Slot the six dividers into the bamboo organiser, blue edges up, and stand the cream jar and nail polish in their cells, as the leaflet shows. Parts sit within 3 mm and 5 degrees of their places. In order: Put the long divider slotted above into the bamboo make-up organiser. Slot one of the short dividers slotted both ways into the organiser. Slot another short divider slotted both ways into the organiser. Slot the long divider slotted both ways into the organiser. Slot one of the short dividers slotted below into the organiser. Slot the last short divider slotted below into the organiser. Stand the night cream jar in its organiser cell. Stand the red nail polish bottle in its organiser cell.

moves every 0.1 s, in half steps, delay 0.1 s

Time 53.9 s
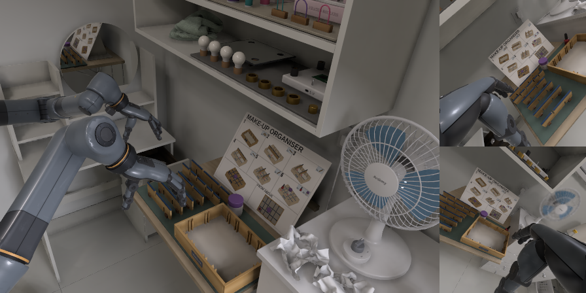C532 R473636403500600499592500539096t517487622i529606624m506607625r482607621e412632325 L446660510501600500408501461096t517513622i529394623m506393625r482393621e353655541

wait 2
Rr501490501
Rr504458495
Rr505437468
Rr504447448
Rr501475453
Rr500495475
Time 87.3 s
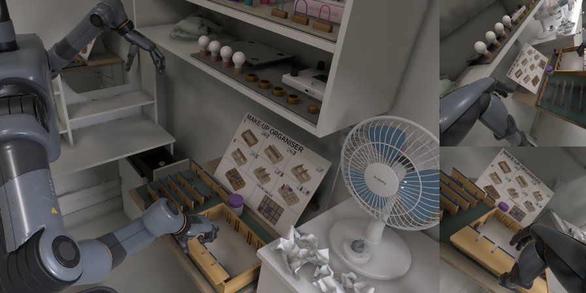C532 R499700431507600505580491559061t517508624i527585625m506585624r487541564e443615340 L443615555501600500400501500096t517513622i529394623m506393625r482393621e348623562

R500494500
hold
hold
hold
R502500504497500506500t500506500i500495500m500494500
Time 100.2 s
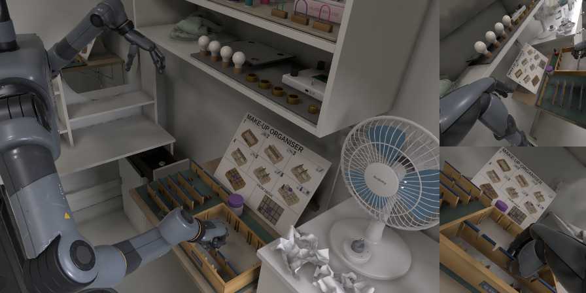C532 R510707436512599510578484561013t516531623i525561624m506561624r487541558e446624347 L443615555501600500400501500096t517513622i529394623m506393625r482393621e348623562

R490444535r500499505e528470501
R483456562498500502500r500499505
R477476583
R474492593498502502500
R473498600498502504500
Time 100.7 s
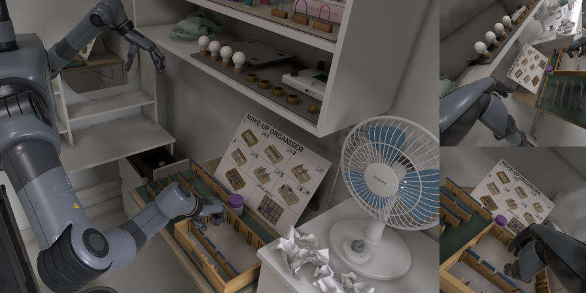C532 R506695448512599509578485561024t516526623i525567624m506567624r487540566e452621349 L443615555501600500400501500096t517513622i529394623m506393625r482393621e348623562

R473498600498502504500
R472498598498502502500e526546576
R470500598498502502500e525540580
R473500600498502502500
R473498600498500502500
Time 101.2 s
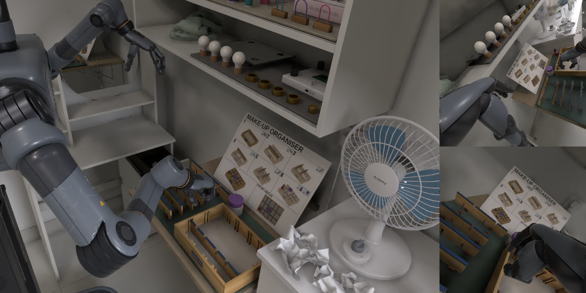C532 R499695472509599507579488560024t516526623i525567624m506567624r487540567e459634369 L443615555501600500400501500096t517513622i529394623m506393625r482393621e348623562

R472498598498500502500
R472500598498502502500e508522594
R472502596498502502500e506516596
R474504591498502502500e500510591
R479516571
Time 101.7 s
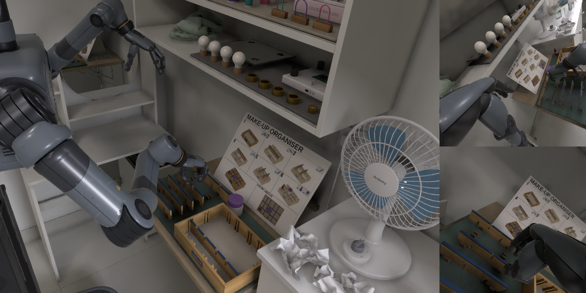C532 R491695501507600505581492559024t516526623i525567624m506567624r487540567e461642394 L443615555501600500400501500096t517513622i529394623m506393625r482393621e348623562

R487524548
R492526523
R497520506
R500514500500500502500
R502508500
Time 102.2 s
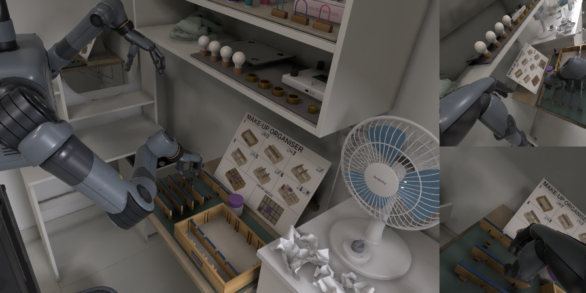C532 R487701513506600504581493558024t516526623i525567624m506567624r487540567e459644407 L443615555501600500400501500096t517513622i529394623m506393625r482393621e348623562

hold
hold
hold
R500500498
hold
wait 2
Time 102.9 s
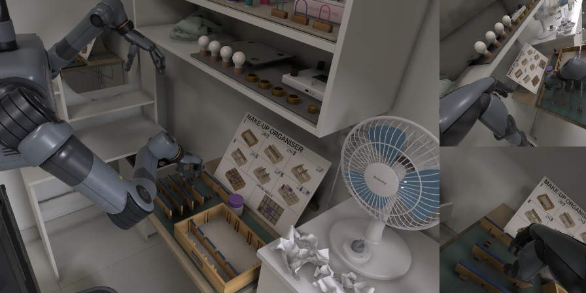C532 R487702513505600504581493558024t516526623i525567624m506567624r487540567e458644407 L443615555501600500400501500096t517513622i529394623m506393625r482393621e348623562

R498510500500500498500t500504500i500497500m500496500
R498520498
R498530498t500504500i500497500m500496500
R498534500t500503500i500496500m500496500
R498530500500500498500t500503500m500496500
